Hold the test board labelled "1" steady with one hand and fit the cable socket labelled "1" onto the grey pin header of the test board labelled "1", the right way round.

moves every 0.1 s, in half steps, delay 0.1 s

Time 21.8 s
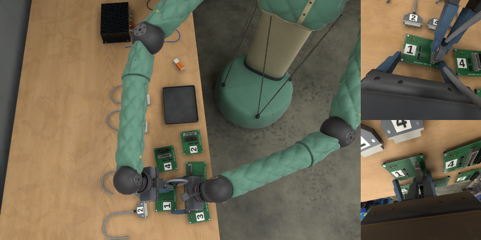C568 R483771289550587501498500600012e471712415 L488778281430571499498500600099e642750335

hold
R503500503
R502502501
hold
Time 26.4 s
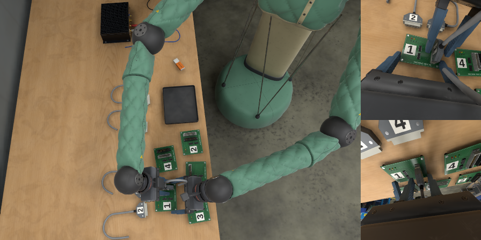C568 R483773289550587501498501600034e472713415 L488778282430571499498500600099e642750335

R475442502
R472432506 L502498501
R474434510
R477438512 L504492501
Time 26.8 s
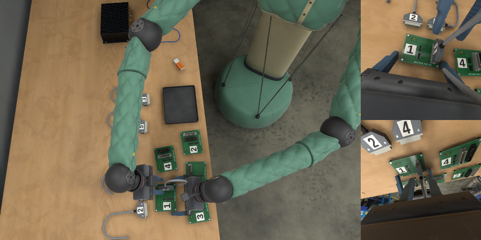C568 R478762289550587500498501600034e469707416 L488779281430571499498500600110e642750335

R482450516 L517474501
R489460517 L533450501
R498476512 L547430502
L558418501
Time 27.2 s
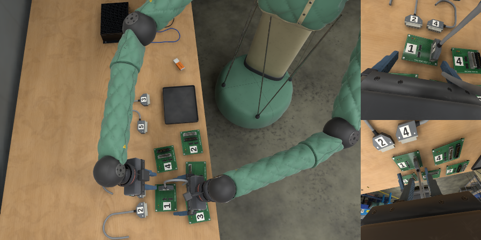C568 R473751292550587501498501600034e465703419 L491774282430571499498500600110e646749334

L558420501
L551430501
L542442503
L534452502
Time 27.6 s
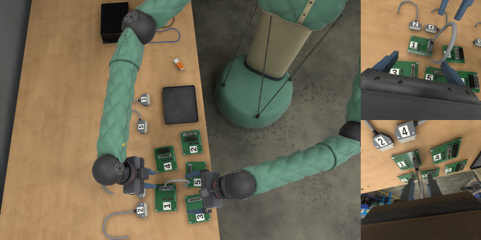C568 R473750293550587501498501600034e465702419 L503758282430571498498500600110e657745329

L520472501
R500496503
hold
hold
